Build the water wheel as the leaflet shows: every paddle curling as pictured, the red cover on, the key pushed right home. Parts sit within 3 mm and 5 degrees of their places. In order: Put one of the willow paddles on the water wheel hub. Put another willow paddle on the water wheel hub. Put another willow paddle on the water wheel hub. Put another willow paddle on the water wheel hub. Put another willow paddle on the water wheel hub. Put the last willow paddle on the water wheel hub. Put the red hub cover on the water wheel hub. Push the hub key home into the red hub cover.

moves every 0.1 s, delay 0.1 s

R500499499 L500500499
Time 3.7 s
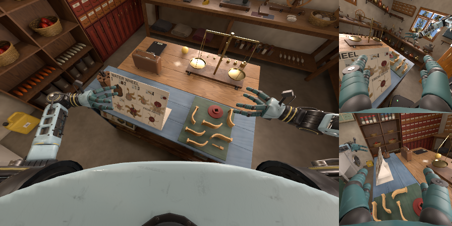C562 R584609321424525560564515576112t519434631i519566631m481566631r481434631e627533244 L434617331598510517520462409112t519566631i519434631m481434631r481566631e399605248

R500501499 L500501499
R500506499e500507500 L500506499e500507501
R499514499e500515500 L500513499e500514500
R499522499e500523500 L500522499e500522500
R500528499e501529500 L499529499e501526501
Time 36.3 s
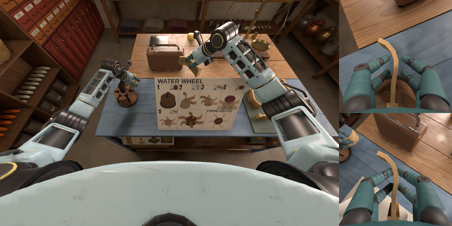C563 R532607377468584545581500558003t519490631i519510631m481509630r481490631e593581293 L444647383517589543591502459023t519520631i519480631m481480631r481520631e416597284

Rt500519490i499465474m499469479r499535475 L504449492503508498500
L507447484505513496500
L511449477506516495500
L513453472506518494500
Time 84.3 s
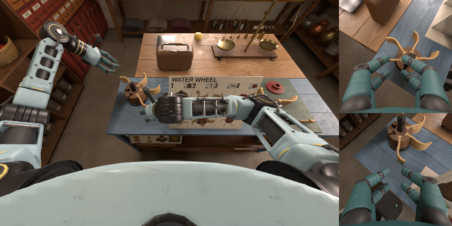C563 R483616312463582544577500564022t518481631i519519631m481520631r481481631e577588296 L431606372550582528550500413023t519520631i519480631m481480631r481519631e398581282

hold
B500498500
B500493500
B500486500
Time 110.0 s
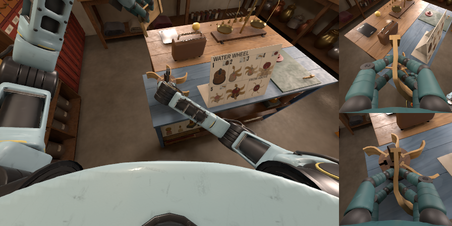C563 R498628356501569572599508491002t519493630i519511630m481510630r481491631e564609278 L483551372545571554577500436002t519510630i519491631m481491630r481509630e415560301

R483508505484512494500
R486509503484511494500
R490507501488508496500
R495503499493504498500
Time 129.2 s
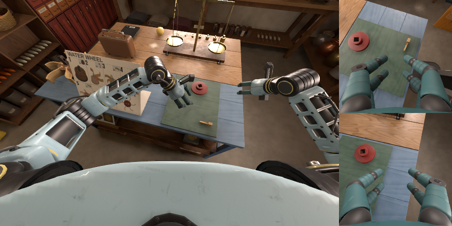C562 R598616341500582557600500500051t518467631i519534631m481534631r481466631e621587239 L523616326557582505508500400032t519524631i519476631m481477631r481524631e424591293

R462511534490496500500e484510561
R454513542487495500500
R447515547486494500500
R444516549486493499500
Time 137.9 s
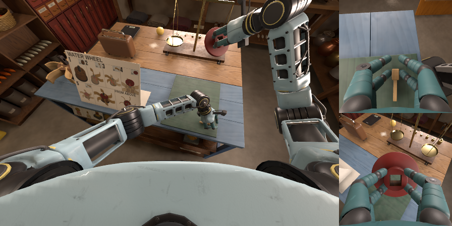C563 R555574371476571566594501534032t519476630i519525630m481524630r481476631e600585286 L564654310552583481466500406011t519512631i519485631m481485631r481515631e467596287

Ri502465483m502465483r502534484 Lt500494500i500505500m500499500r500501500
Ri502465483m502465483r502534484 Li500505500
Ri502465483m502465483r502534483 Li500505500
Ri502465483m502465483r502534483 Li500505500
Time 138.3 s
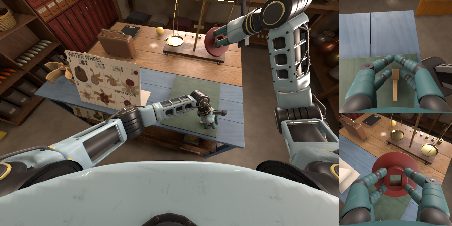C563 R555574371476571566594501534032t519476630i519525630m481524630r481476631e600585286 L564654310552583481466500406000t519506632i519490631m481485631r481516631e467596287

Ri502465483m502465483r502534484 Lt500493497i500509496m500511497r500490497
Ri502465483m502465483r502534484 Lt500491495i500512494m500514495r500486495
Ri502465483m502465483r502534484 Lt500495498i500504497m500506498r500494498
Ri502465483m502465483r502534484
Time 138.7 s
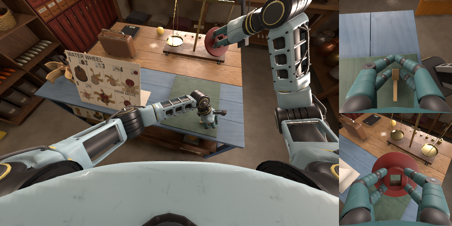C563 R555574371476571566594501534032t519476630i519525630m481524630r481476631e600585286 L564654310552583481466500406000t519504631i519492631m481487631r481514631e467596287

Ri502465483m502465483r502534484 Lt500497499i500504498
Ri502465483m502465483r502534484 L499491499
Ri502465483m502465483r502534484 L499477499
Ri502465483m502465483r502534484 L489464500499500499500i500504498
Ri502465483m502465483r502534484 L472457500499500497500
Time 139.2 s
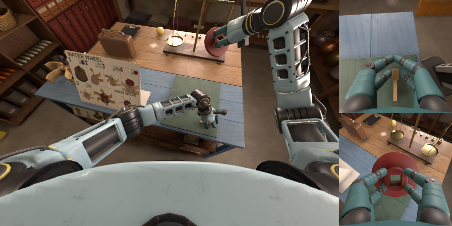C563 R555574371476571566594501534032t519476630i519525630m481524630r481476631e600585286 L564651310552583481466500406000t519504631i519491631m481486631r481515631e466595288

Ri502465483m502465483r502534484 L454458501498500496500
Ri502465483m502465483r502534484 L442461502498501495500
Ri502465483m502465483r502534484 L436465502497501495500t500498498e436506502
Ri502465483m502465483r502534484 L434468502497501494500
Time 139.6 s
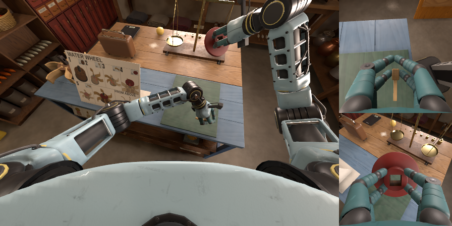C563 R555574371476571566594501534032t519476630i519525630m481524630r481476631e600585286 L553638311556581481467500406000t519504631i519491631m481486631r481515631e451596292

Ri502465483m502465483r502534484 L433470502497501494500
Ri502465483m502465483r502534484 L433471501497501495500
R499499498500500499500i502465483m502465483r502534484 L432472500497501495500
Ri502465483m502465483r502534484 L432473500497501495500
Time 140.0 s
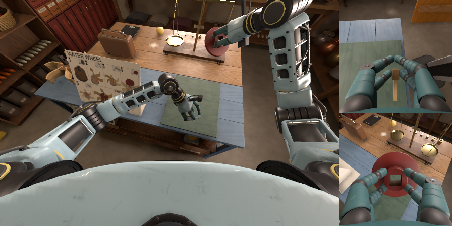C563 R556574371476571566594501534032t519476630i519525630m481524630r481476631e600585286 L532627312561576479467500406000t519504630i519492631m481486631r481515631e430596291

Ri502465483m502465483r502534484 L433474498497501495500
Ri502465483m502465483r502534484 L436476497498502495500
Ri502465483m502465483r503534484 L449481497498501496500
Ri503465483m503465483r503534484 L469488498t500498499i500503498
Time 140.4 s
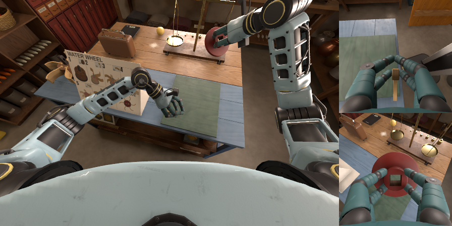C563 R556574371476571566594500534032t519476630i519525630m481524630r481476631e600585286 L511619312565572477467500406000t519504630i519492631m481486631r481515631e411593284

R500499499i503465483m503465483r503534484
Ri503465483m503465483r503534484 L496498499499501500500
Ri503465483m503465483r503534484 L499500499
Ri503465483m503465483r503534484
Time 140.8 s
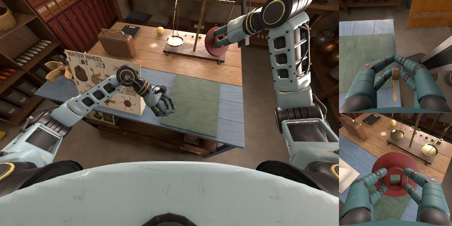C563 R556574371476571566594500534032t519476630i519525630m481524630r481476631e600585286 L503616311567571476466500406000t519504630i519491630m481486631r481515631e405592281

Ri503465483m503465483r503534484
Ri503465483m503465483r503534484
Ri503465483m503465483r503534484 B500501500
Ri503465483m503465483r503534484 B501505499
Ri503465483m503465483r503534484 B502510498
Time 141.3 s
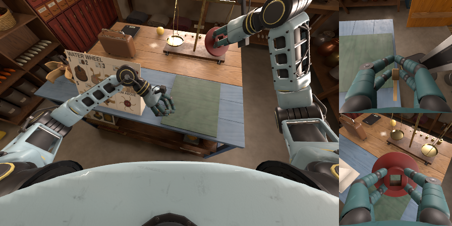C563 R556574371476571566594500534032t519476630i519525630m481524630r481476631e600585286 L503616311566571475466499406000t519504630i519491630m481486631r481515631e405592281

Ri503465483m503465483r503534484 B503516497
Ri503465483m503465483r503534484 B503521497
Ri503465483m503465483r503534484 B504527496
Ri503465483m503465483r503534484 B505532494
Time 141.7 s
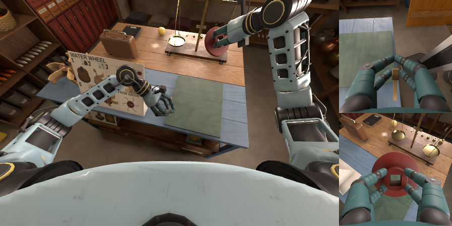C563 R555574371476571566594500534032t519476630i519525630m481524630r481476631e601585286 L502616311566571475466499406000t519504630i519491630m481486631r481515631e406591281

Ri503465483m503465483r503534484 B507537493
Ri503465483m503465483r503534484 B507541493
Ri503465483m503465483r503534484 B508546492
Ri503465483m503465483r503534484 B509551491
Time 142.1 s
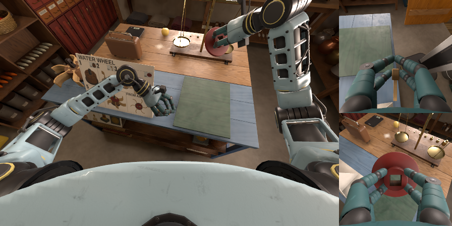C563 R556574371476571566594500534032t519476630i519525630m481524630r481476631e602585286 L503616311566571475466499406000t519504630i519491630m481486631r481515631e407592280

Ri503465483m503465483r503534484 B510555490
Ri503465483m503465483r503534484 B510558490
Ri503465483m503465483r503534484 B511562489
Rt499522492i503465483m503465483r503534484 B511565489
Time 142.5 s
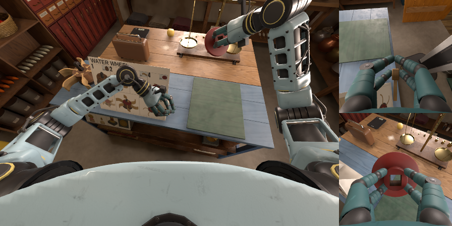C563 R556574371476571566594500534032t519476630i519525630m481524630r481476631e603585286 L503616311566571475466499406000t519504630i519491630m481486631r481515631e408592280

Ri503465483m503465483r503534484 Li500503499 B512568488
Ri503465483m503465483r503534484 B512570488
Ri503465483m503465483r503534484 B513573487
Ri503465483m503465483r503534484 B513574487
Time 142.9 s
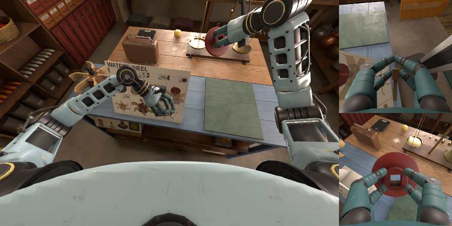C563 R556574371476571566594500534032t519476630i519525630m481524630r481476631e603585286 L503616311566571475466500406000t519504630i519491630m481486631r481515631e408592280

Ri503465483m503465483r504534484 B513575487
Ri503465483m503465483r504534484 B513576487
Ri504465483m504465483r504534484 B514577487
Ri504465483m504465483r504534484 B514577487
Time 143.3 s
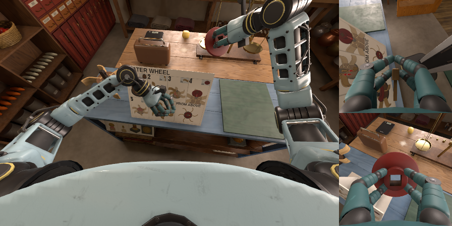C562 R556574371476571566594500534032t519476630i519525630m481524630r481476631e604585286 L503616311566571475466500406000t519504630i519491630m481486631r481515631e409592280

Ri504465483m504465483r504534484 B514577487
Ri504465483m504465483r504534484 B513576487
Ri504465483m504465483r504534484 B513575487
Ri504465483m504465483r504534484 B513573487
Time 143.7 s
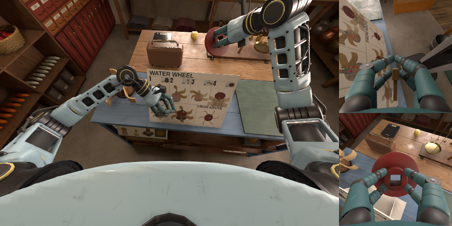C563 R556574371476571566594500534032t519476630i519525630m481524630r481476631e604585286 L503616311566571475466499406000t519504630i519491630m481486631r481515631e409592280

Ri504465483m504465483r504534484 B513571487
Ri504465483m504465483r504534484 B512569488
Ri504465483m504465483r504534484 B511566488
Ri504465483m504465483r504534484 B511563489
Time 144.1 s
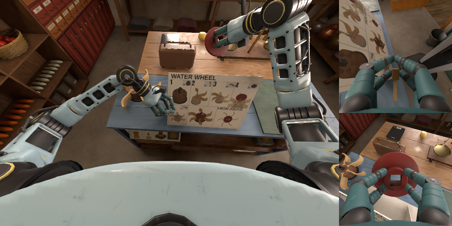C563 R556574371476571566594500534032t519476630i519525630m481524630r481476631e604585285 L503616311566571475466499406000t519504630i519491630m481486631r481515631e409592280

Ri504465483m504465483r504534484 B511560490
Ri504465483m504465483r504534484 B510556490
Ri504465483m504465483r504534484 B509552491
Ri504465483m504465483r504534484 B508548492
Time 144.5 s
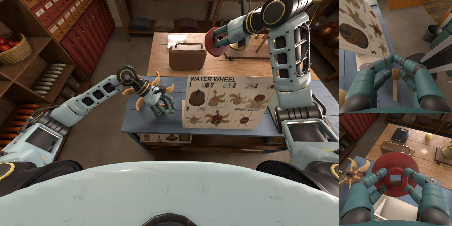C563 R556574371476571566594500534032t519476630i519525630m481524630r481476631e603585286 L503616311566570475466500406000t519504630i519491630m481486631r481515631e408592280

Ri504465483m504465483r504534484 Li500504499 B508544493
Ri504465483m504465483r504534484 B507539493
Ri504465483m504465483r504534484 B506534494
Ri504465483m504465483r504534484 B505529495
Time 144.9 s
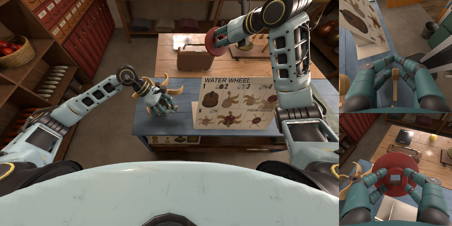C563 R556574371476571566594500534032t519476630i519525630m481524630r481476631e602585286 L503616311567570475466500406000t519504630i519491630m481486631r481515631e407592280

Ri504465483m504465483r504534484 B504524496
Ri504465483m504465483r504534484 B503518496
Ri504465483m504465483r504534484 B502512497
Ri504465483m504465483r504534484 B501507499
